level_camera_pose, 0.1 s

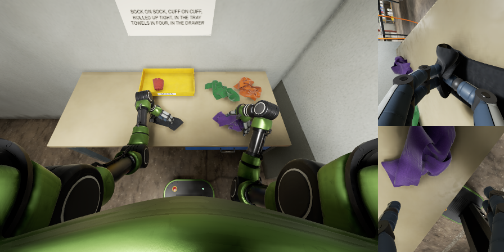R 275 701 369, 0 100 0, 61 0 -79, 126, tips 0 -75 145, 12 74 147, -12 74 146. L -123 804 446, 75 60 -27, -56 80 21, 1, tips 0 12 144, 12 -7 148, -12 -7 147. Base. Head 0 63. Camera 1674, 0 89 45, 100 0 0
R569675342500600500561500421126t500500500i500500500m500500500 L469701361575560473444580521001t500500500i500500500m500500500 B500500500 E500500

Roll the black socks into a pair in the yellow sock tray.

L467702362581555478447584515000t500477489i500520490m500520489
